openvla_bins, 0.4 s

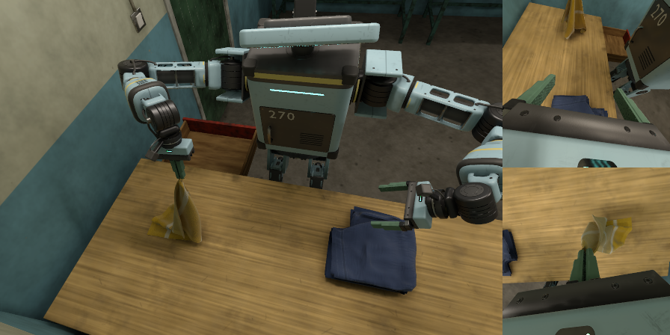R -223 21 901, 7 78 63, -99 -5 17, 3. L 353 105 782, -68 13 72, 40 -76 51, 110. Base. Camera 1893, -10 -59 -80

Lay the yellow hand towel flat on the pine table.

144 100 97 117 124 126 7 128 128 128 128 128 128 254 128 128 128
